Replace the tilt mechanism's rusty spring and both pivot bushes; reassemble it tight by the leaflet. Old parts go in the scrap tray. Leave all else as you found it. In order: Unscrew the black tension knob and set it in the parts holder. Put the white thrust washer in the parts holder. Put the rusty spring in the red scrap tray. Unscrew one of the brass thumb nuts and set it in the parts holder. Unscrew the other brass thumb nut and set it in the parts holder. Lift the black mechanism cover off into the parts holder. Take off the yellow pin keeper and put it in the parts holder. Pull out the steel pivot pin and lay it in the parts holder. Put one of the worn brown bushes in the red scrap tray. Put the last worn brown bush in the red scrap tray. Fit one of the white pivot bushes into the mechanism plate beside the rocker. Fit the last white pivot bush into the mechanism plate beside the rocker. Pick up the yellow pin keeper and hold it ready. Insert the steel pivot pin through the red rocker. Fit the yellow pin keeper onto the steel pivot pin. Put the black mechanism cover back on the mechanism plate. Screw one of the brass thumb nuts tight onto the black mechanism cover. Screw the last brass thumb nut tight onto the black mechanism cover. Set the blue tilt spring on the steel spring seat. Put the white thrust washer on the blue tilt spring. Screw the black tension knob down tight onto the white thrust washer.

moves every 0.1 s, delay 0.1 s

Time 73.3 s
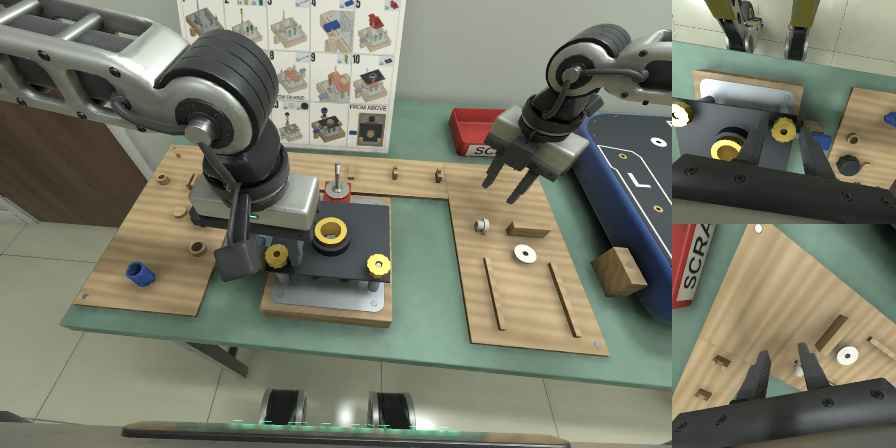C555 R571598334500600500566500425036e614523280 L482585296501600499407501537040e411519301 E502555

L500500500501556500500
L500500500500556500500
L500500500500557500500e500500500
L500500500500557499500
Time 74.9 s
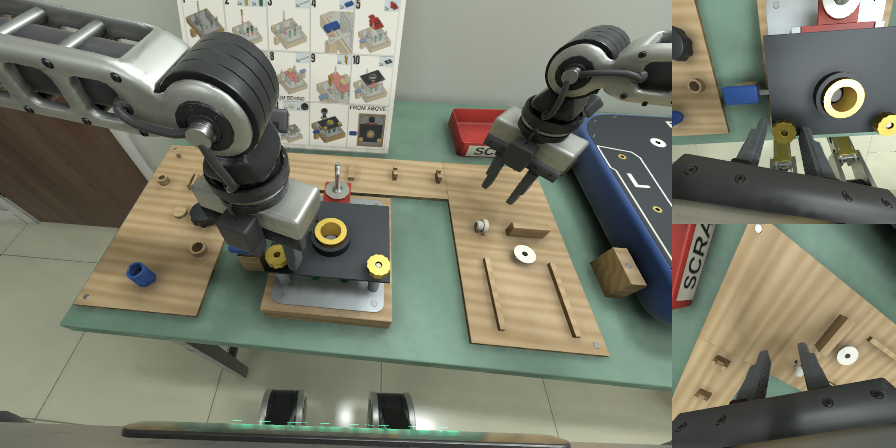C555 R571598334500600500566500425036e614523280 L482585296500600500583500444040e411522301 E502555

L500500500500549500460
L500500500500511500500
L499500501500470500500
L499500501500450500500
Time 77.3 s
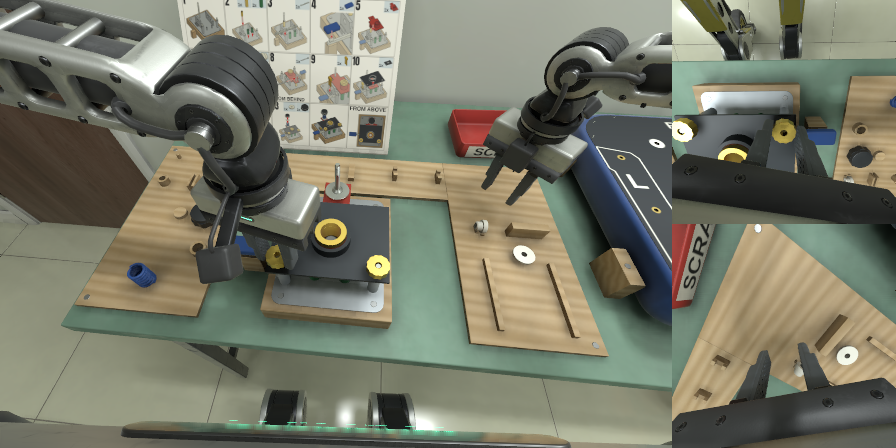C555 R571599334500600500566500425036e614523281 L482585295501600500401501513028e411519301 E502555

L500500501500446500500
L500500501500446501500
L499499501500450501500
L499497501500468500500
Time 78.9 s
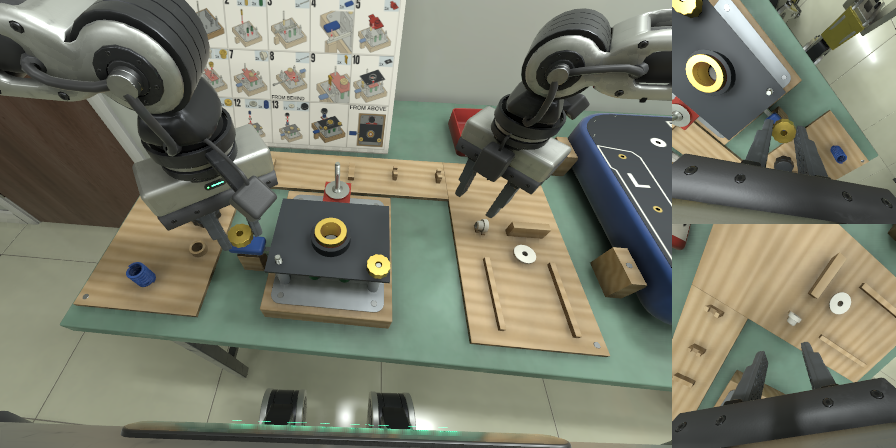C555 R549588319501600500566500425044e610517284 L466581301501600500407501463028e395518289 E502555

R453479465 L449522516500546500500e465513463
R454482465 L450523516501545500500
R454486465 L451524516501545500500
R455491467 L453526515500544500500
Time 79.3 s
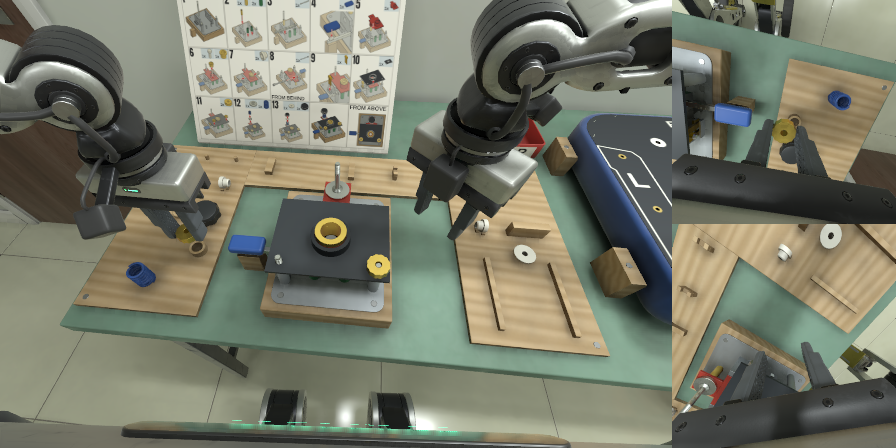C555 R529581303501600500566500425044e599511292 L444591308501600500404501528028e381525274 E502555

R458500470e462492522 L458529514500539500500
R466508475e465496518 L467530511501531500500
R478514483e475502513 L480528506501519500500
R489516491 L491523503500509500500
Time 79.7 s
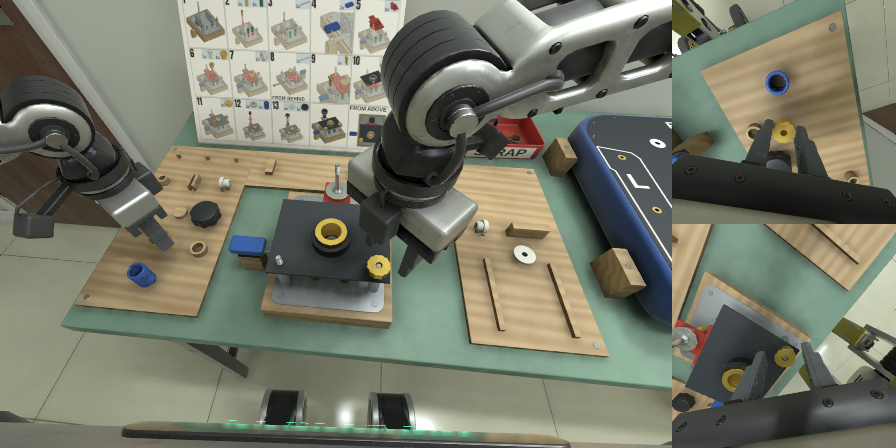C555 R515583293501600500566499425044e584510300 L430604312501600500425501566028e378529266 E502555

R496513497 L498515501
R499508500 L500507501
L501502500
R501500500500500500460 L500500500500501500513
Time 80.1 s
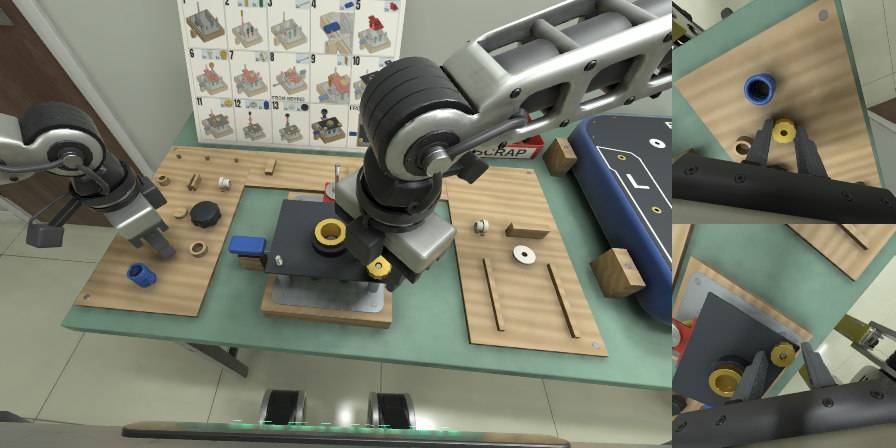C555 R514587292501600500566500425044e582512301 L429608313501600499427501568028e378530267 E502555

R500500500500500500460
R500500500500500500461 L500500500
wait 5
L500500499
hold
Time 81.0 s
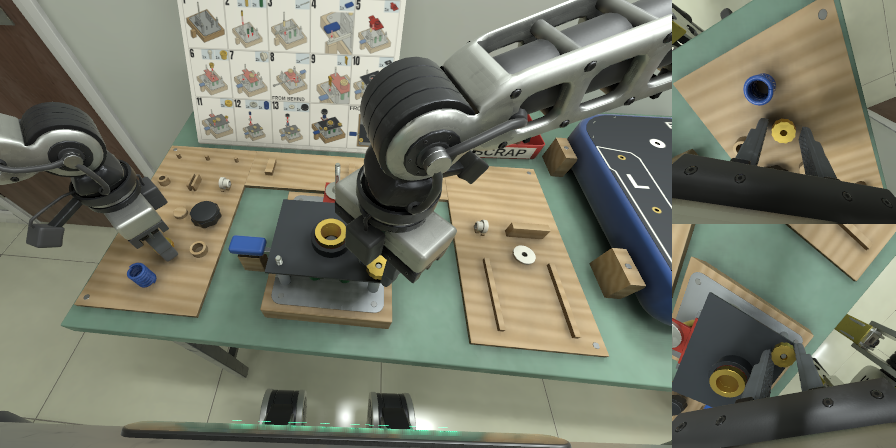C555 R514587292500600500566500425028e582512301 L429608313501600499428501569041e378530267 E502555

hold
hold
R501500500500477500500 L500497500501506500500
R501500500500453500500 L500494500501515500500
R501500500500443500500 L500489500500528500500
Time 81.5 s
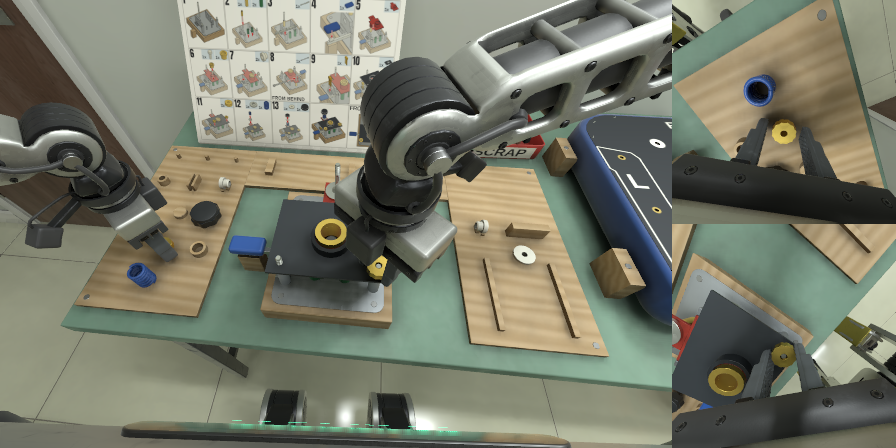C555 R514587292500600500581500441028e583513301 L429607312501600500432501574041e378530266 E502555

R500500500500443500500e501502500 L501485500500539500500
R500500500500443500500e500501500 L500483500500543500500e499493498
R500500500500443500500 L500484500500542500500
R500500500500443500500 L500488500500533500500
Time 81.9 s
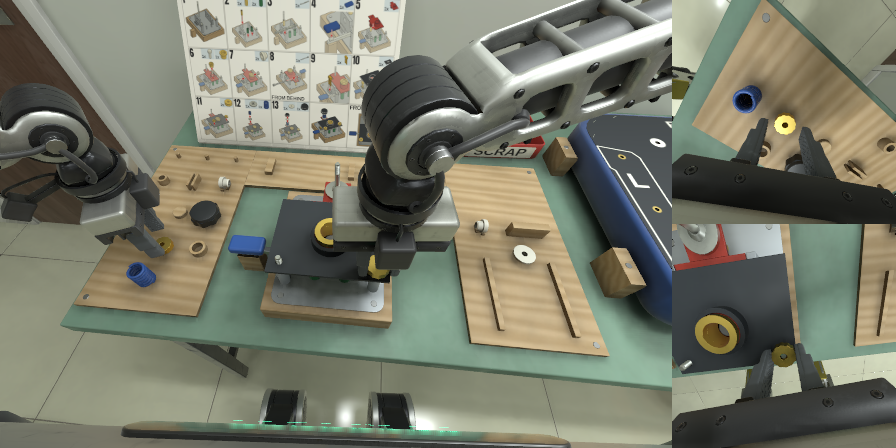C555 R514587292500600500598500521028e583514301 L429601313501600500481500598041e377528266 E502555

R500500500500443500500 L500493500500522500500
R499500500500443500500 L500497500500511500500
R499500500500443500500e499500500 L500499500
R499500500500443500500
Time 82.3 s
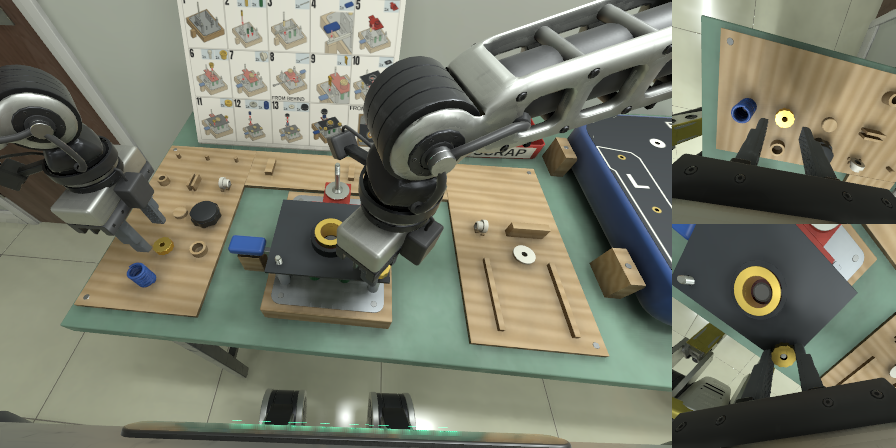C555 R514587292500600500550500587028e584515301 L429598312500600500510500600041e377527265 E502555

R499500499500443500500
R499500499500444500500
R499500499500443500500
R499500499500443500500e498499500
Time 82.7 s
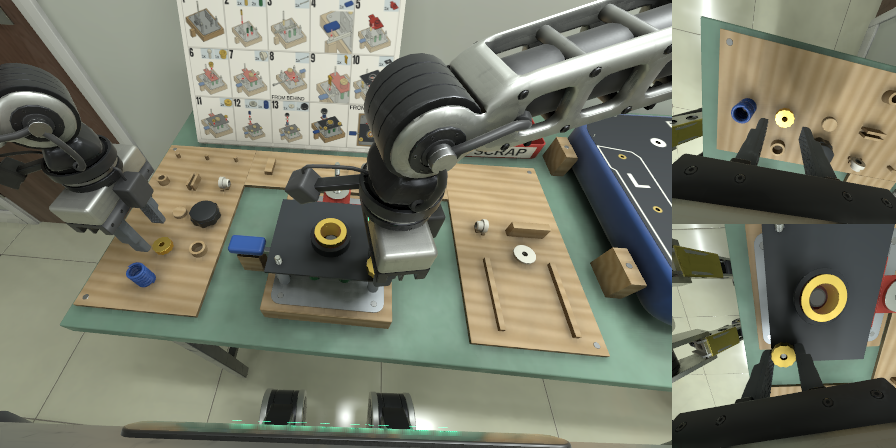C555 R514587292500600500469500595028e584517301 L429598312500600500509500600041e377527265 E502555

R499500498500443500500
R499500498500443500500
R499500498500443500500
R499500498500443500500
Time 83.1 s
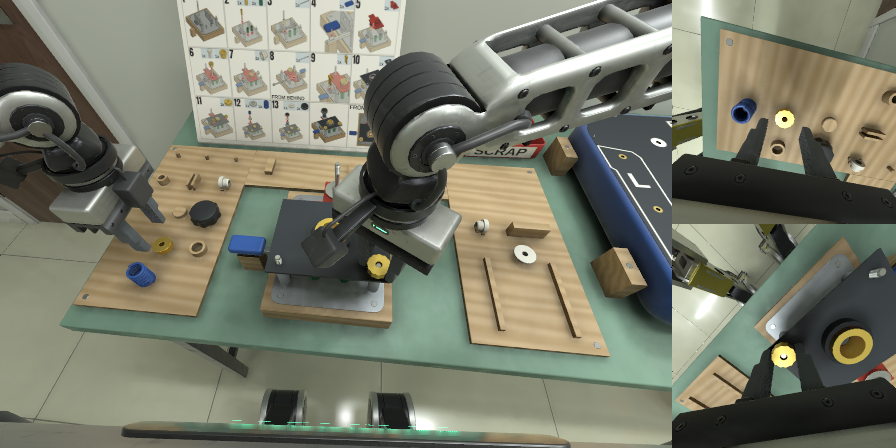C555 R514586292500600500409500541028e584517301 L429598312500600500509500600041e377527265 E502555

R500500498499443499500
R500500498499443499500e499499501
R500500498500443499500
R500500498500443499500
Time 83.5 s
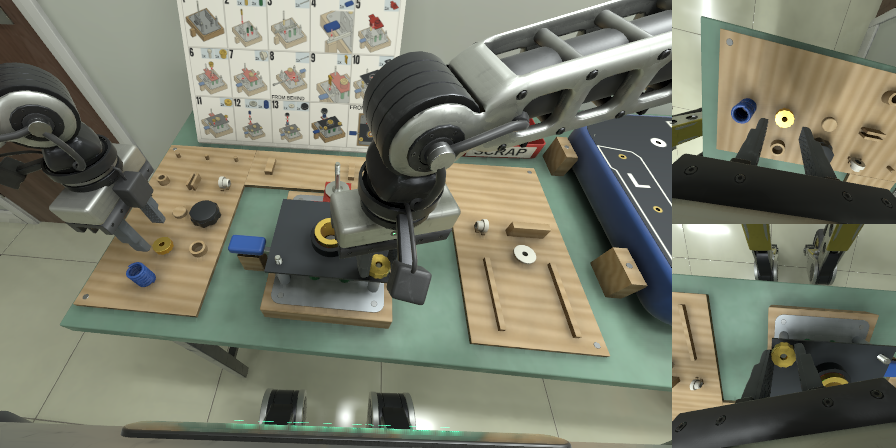C555 R514587292500600500409500459028e584518301 L429598312501600500509500600041e377527265 E502555

R500500498500443499500
R501500498500443499500
R501500498500447499500e499499500
R501500498500466499500
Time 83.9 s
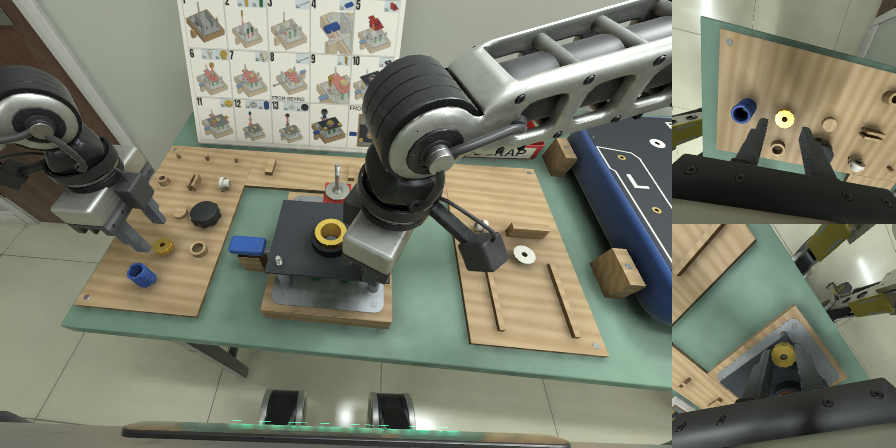C555 R514587292500600500469500405028e585519301 L429598312501600500509500600041e377527265 E502555

hold
hold
hold
R501500499500523499512
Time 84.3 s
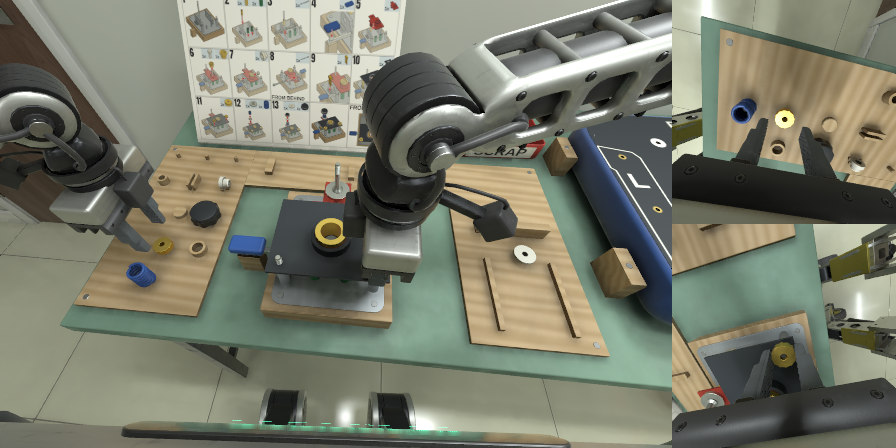C555 R514586292500600500488500401028e584519301 L429598312501600500509500600041e377527265 E502555

R501500499500546499500
R500500499500557500500
R500500500500557500500e500497500
R500500500500557500500
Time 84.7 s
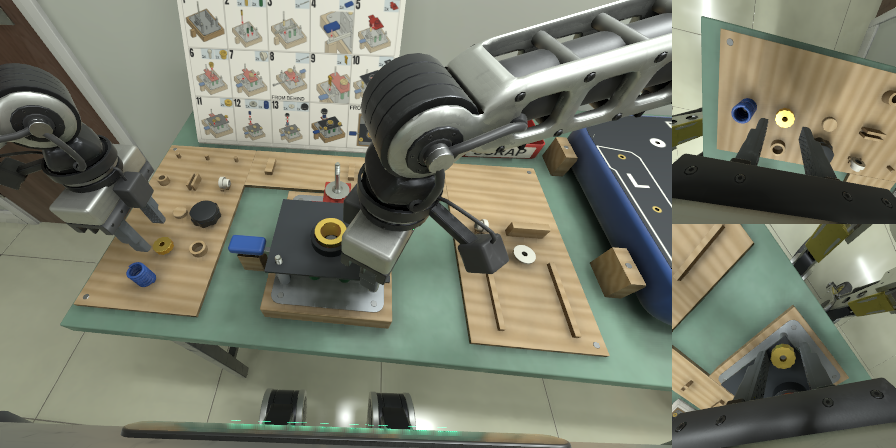C555 R514587292500600500431500428040e584519301 L429598312501600500509500600041e377527265 E502555

R500500500500557500500
R500500500500557500500e499495499
R500500501500557500500
R500500500500557500500
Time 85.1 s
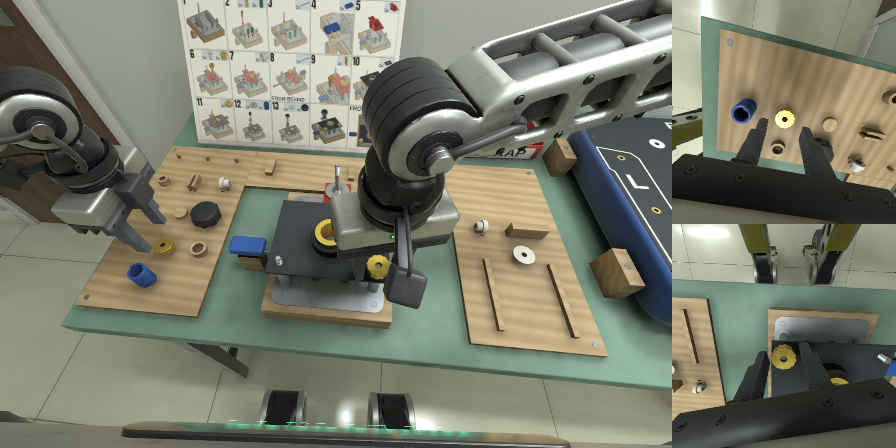C555 R514586292500600500400500503040e584517301 L429598312500600500509500600041e377527265 E502555

R500499500500557500500
R500500500500556500500
R500500500500556500500
R500500500500557500500e499496500
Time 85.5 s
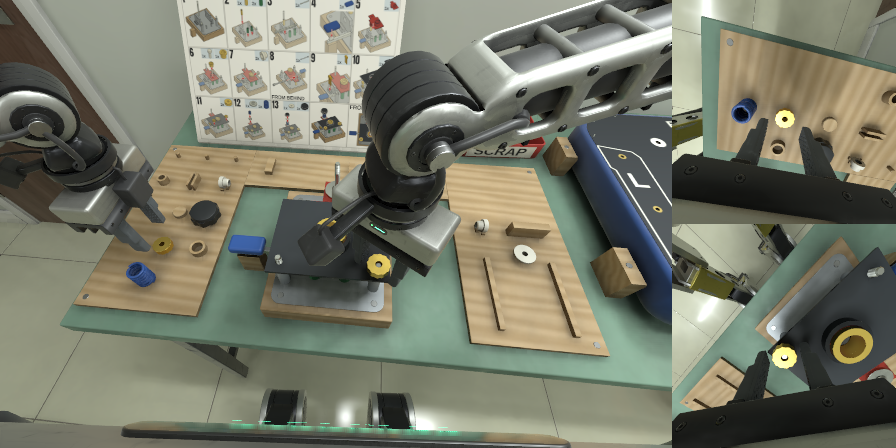C555 R514586292500600500435500576040e584517301 L429598312500600500509500600041e377527265 E502555

R500500500500557500500
R500500500500557500500
R500500500500557500500e499496499
R500500500500557500500
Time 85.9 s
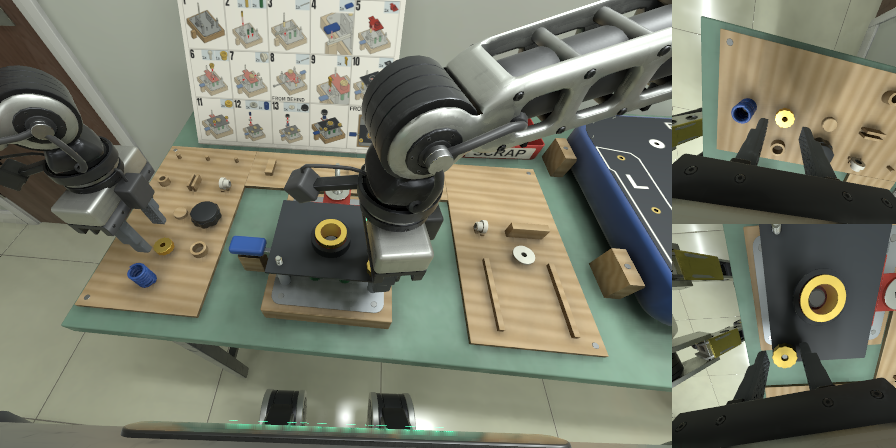C555 R514587292500600500513500599040e584516301 L429598312500600500509500600041e377528265 E502555

R500500500500556500500
R500500500500556500500
R500500500500557500500
R500500500500557500500e498493499
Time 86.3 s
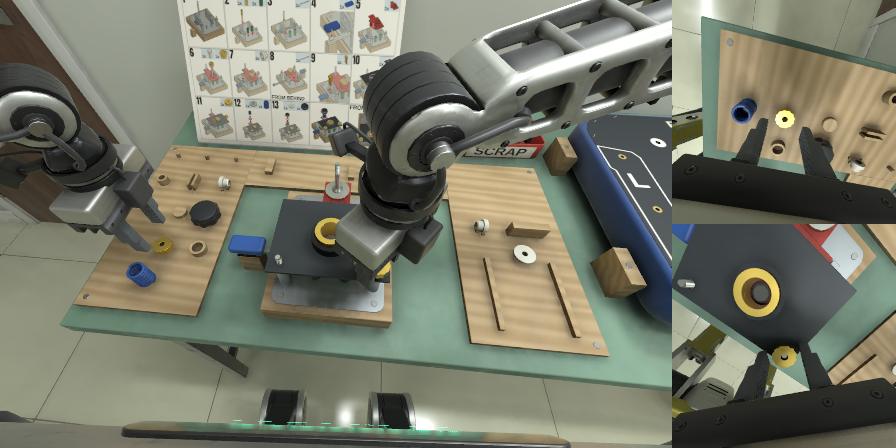C555 R514586292500600500582500557040e584514301 L429598312500600500509500600041e377527265 E502555

R500500500500557499500
R500500500500557499500
R500500500500557500500
R500500500500556500500
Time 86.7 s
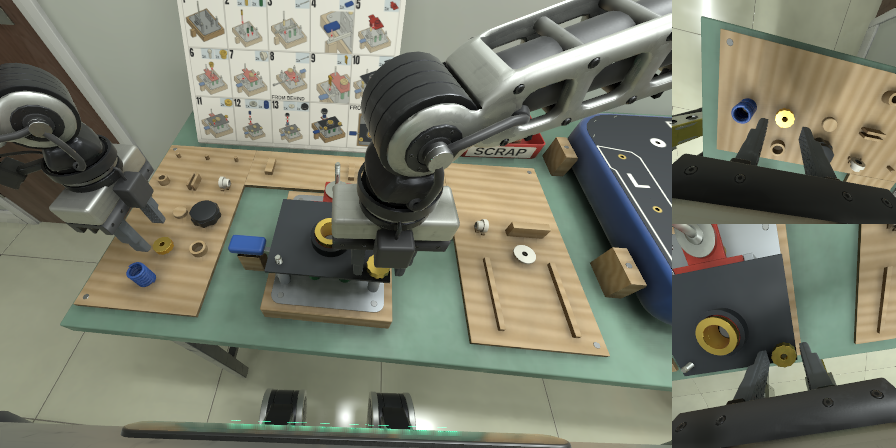C555 R514586292500600500597500476040e583512301 L429598312501600500509500600041e377527265 E502555

R500500500500549500460
R500500500500510500500
R500500500500468500500e500499500
R500500499500448500500
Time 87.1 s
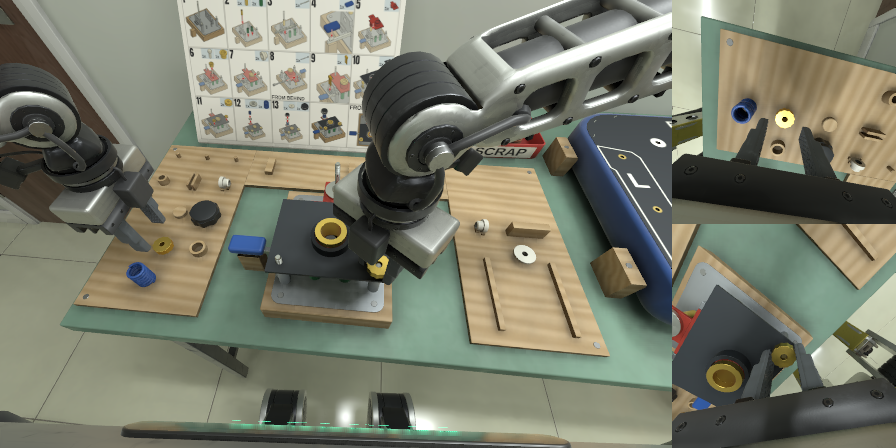C555 R514586292500600500582500442028e583512301 L429598312501600500509500600041e377527265 E502555

R500500499500444500500
R500500499500443500500
R500500500500443500500
R500500500500443500500e500501500
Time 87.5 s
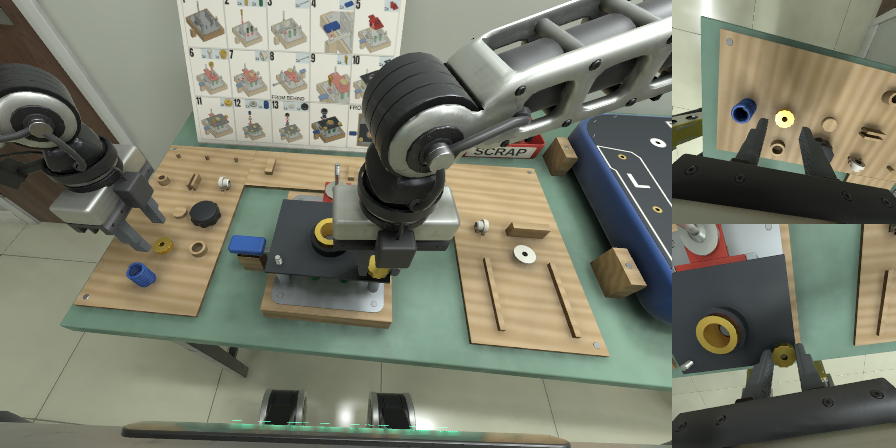C555 R514586292500600500598500521028e583514301 L429598312500600500509500600041e377527265 E502555

R500500500500443500500
R500500499500443500500
R500500499500443500500
R499500499500443500500
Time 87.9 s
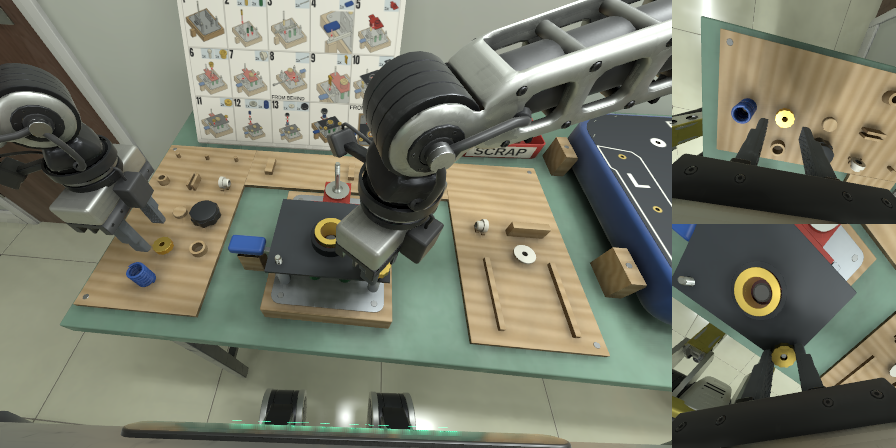C555 R514586292500600500550500586028e584515301 L429598312500600500509500600041e377527265 E502555

R499500499500443500500e500502501
R499500499500443500500
R499500499500443500500
R499500499500443500500
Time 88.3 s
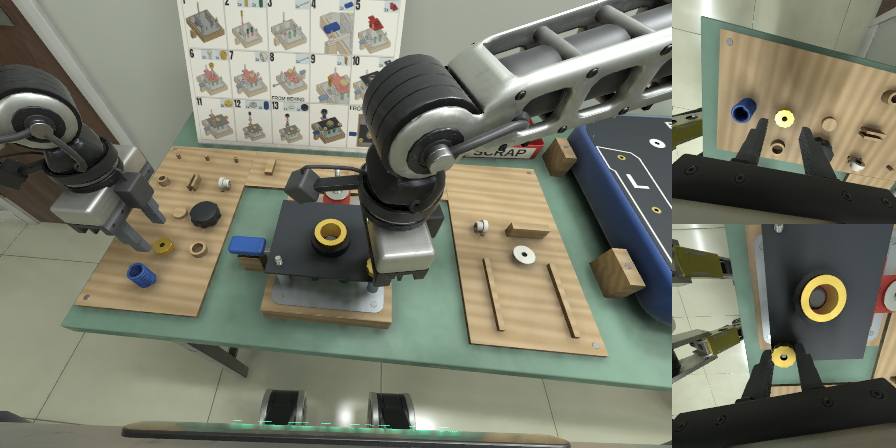C555 R514587292500600500469500595028e584517301 L429598312500600500509500600041e377527265 E502555

R499500499500443500500e499500500
R499500498500443500500
R499500498500443500500
R500500498499443500500
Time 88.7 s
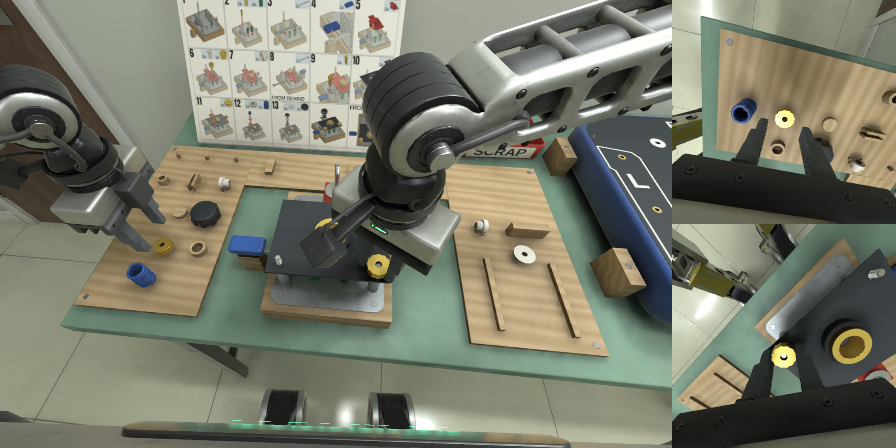C555 R514586292500600501409500541028e584517301 L429598312500600500509500600041e377527265 E502555

R500500498499443500500
R500500498499443500500e500500500
R500500498499443500500
R500500498500443499500
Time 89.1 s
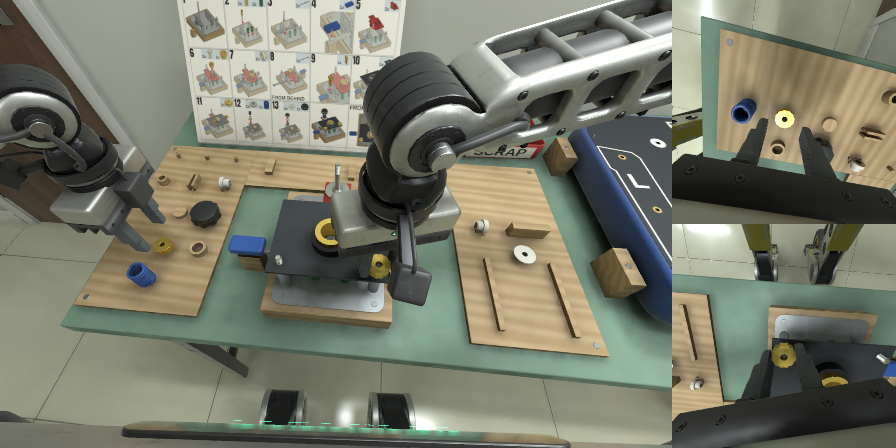C555 R514586292500600500409500459028e584518301 L429598312501600500509500600041e377527265 E502555

R500500498500443499500
R500499498500443499500
R500499498500447499500e499498500
R501499499500466499500
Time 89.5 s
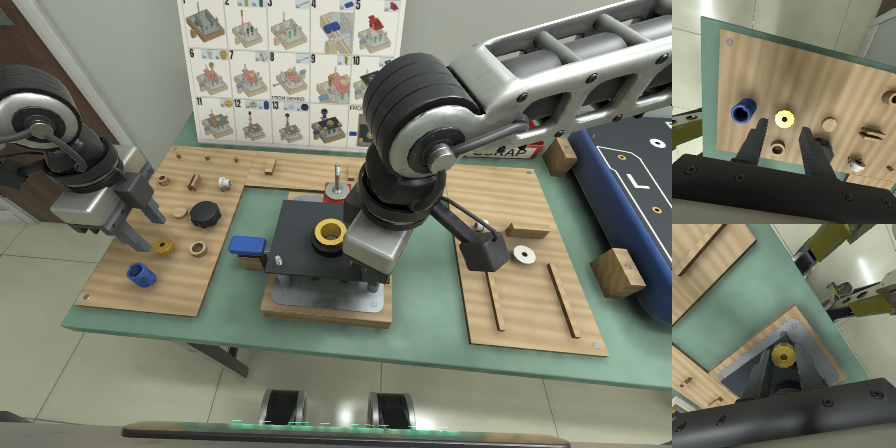C555 R514586292500600500469500405028e584519301 L429598312500600500509500600041e377528265 E502555

hold
hold
hold
R501500499500523500512
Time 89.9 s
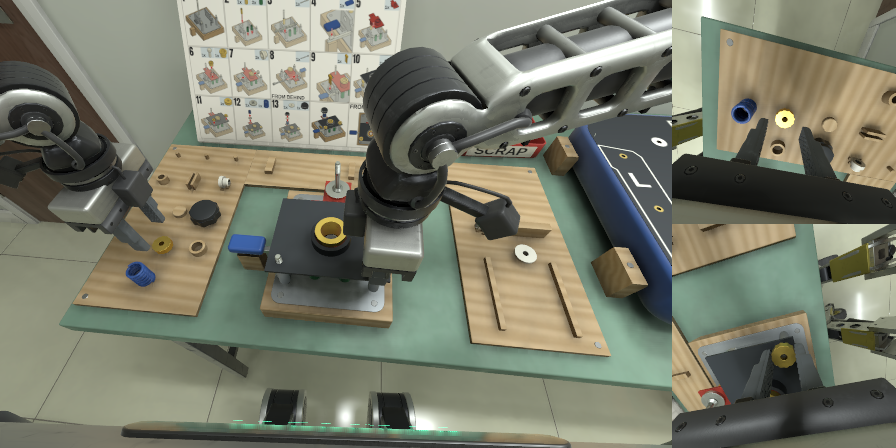C555 R514586292500600500488500401028e585518301 L429597312501600500509500600041e377527265 E502555

R501500499500547500500
R500499500500557500500
R499500500500557499500e498495501
R500500500500557500500
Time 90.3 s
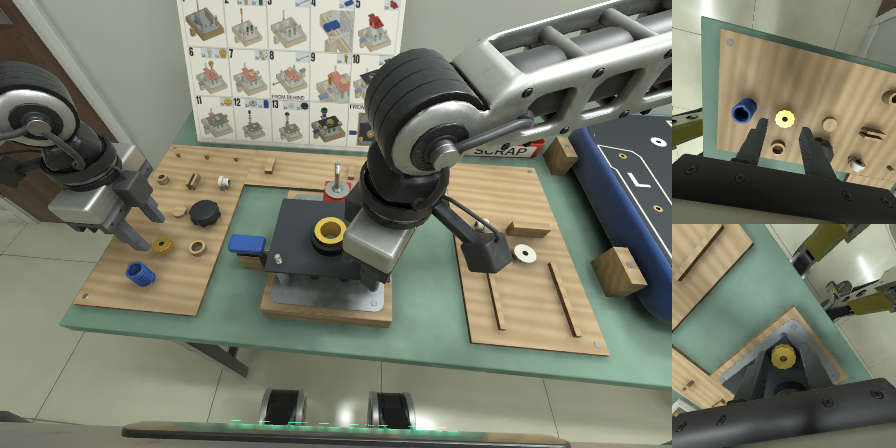C555 R514586292500600500431500428040e584518301 L429598312500600500509500600041e377527265 E502555

R500500500500557500500
R501500500500557500500
R500500500500556500500
R500500500500556500500e499496500
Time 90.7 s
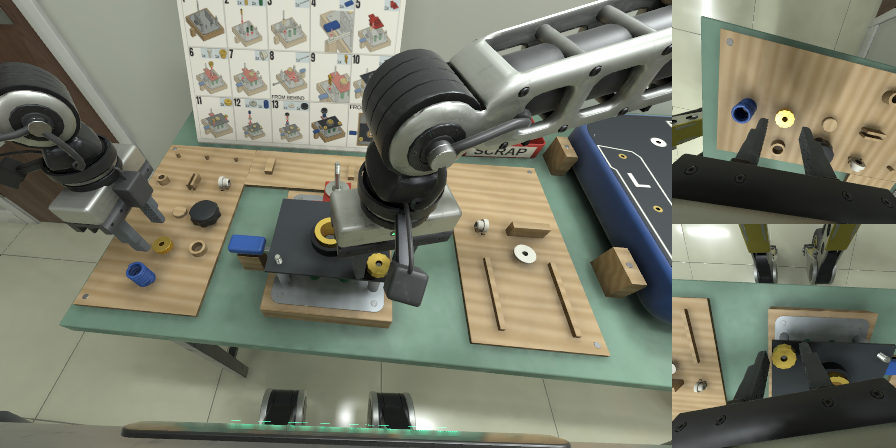C555 R514586292500600500400500503040e584517301 L429598312500600500509500600041e377527265 E502555

R500500500500557500500
R500500500500557500500
R500500500500557500500
R500500500500557500500e500494499
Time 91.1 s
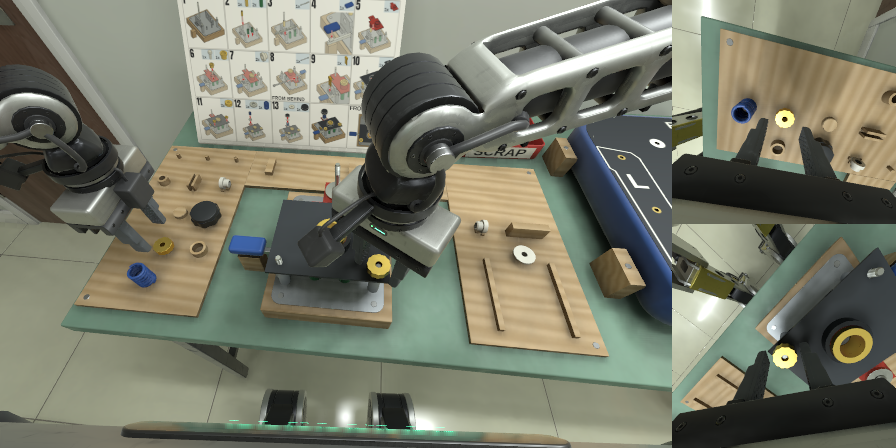C555 R514586292500600500435500576040e584517301 L429598313501600500509500600041e377527265 E502555

R500500500500557500500
R500500500500556500500
R500500500500556500500
R500500500501557500500
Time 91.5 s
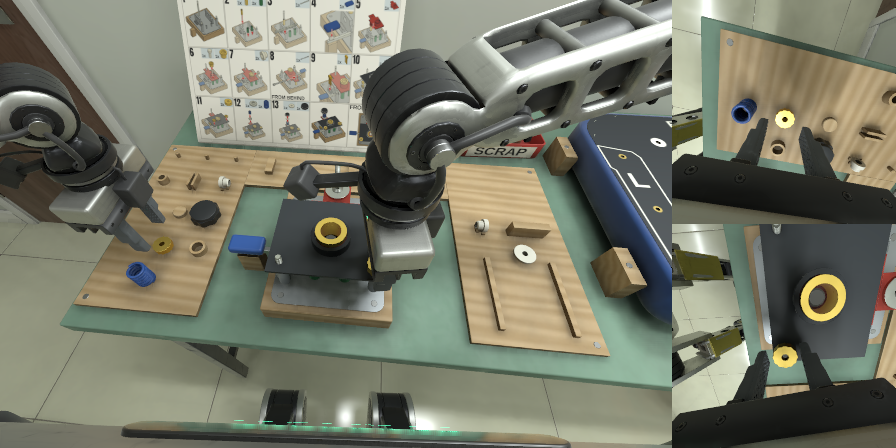C555 R514586292500600500513500599040e584515301 L429598312500600500509500600041e377527265 E502555

R500500500501557500500
R500500500500557500500e499496500
R500500500500557500500
R500500500500557500500
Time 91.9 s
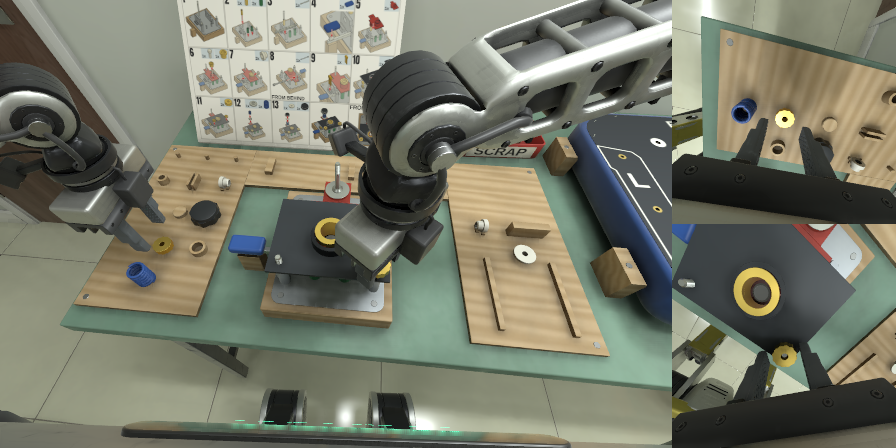C555 R514586292500600500583500556040e583514301 L429598313501600500509500600041e377527265 E502555

R500500500500556500500e499495499
R500500500500556500500
R500500500500557500500
R500500500500557500500
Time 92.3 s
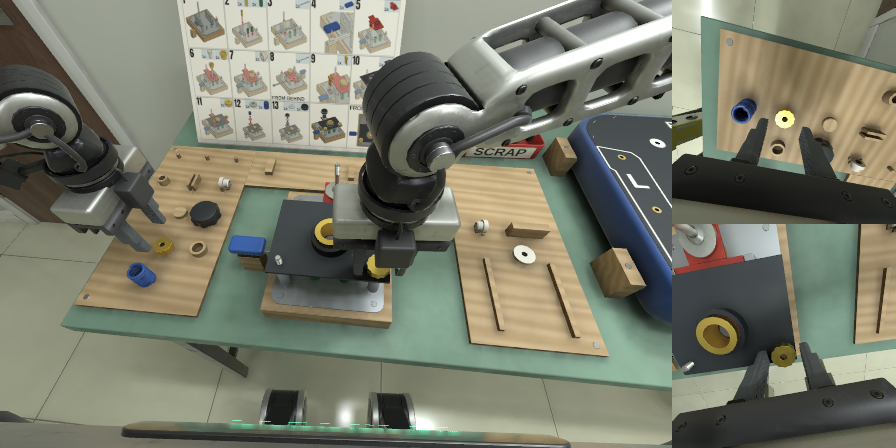C555 R514586292500600500597500477040e583512301 L429598312500600500509500600041e377527265 E502555

R500500500500549500460
R499500500500510500500e498496500
R500500499500468500500
R500500499500448500500
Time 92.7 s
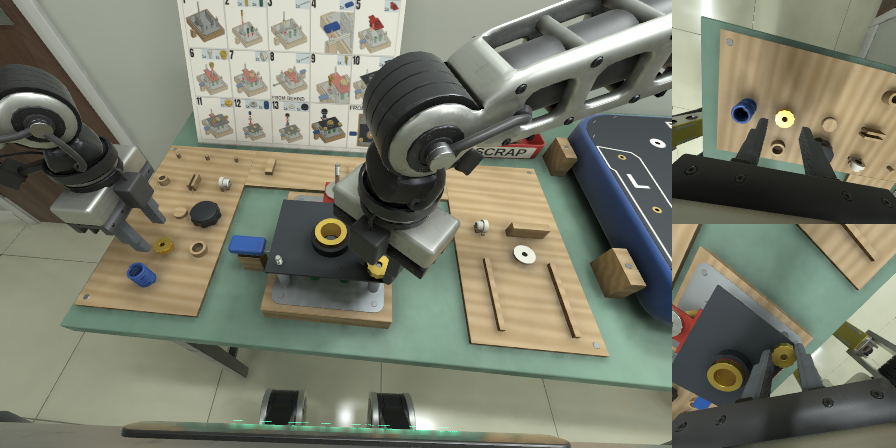C555 R514586292500600500582500442028e583512301 L429598312501600500509500600041e377527265 E502555

R500500499500443500500
R500500499500442500500
R500500499500443500500
R500500499500443500500e500501500
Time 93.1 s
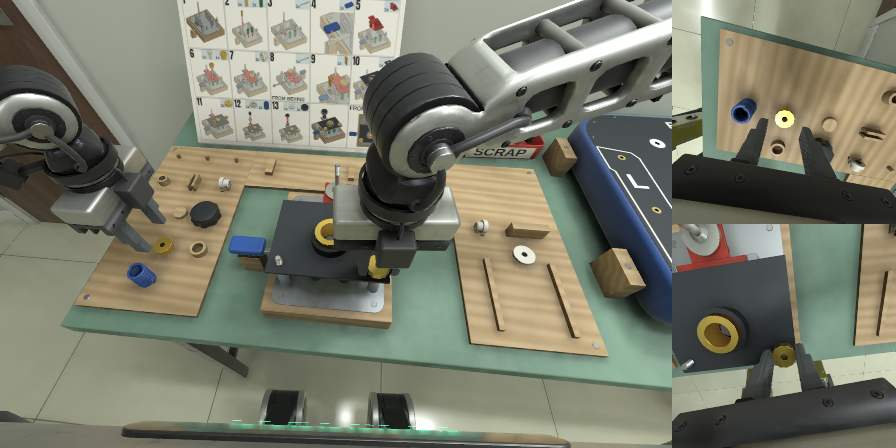C555 R514586292500600500598500521028e584514301 L429598312500600500509500600041e377527265 E502555

R500500499500443500500
R500500499500443500500
R500500499500443500500
R500500499500443500500
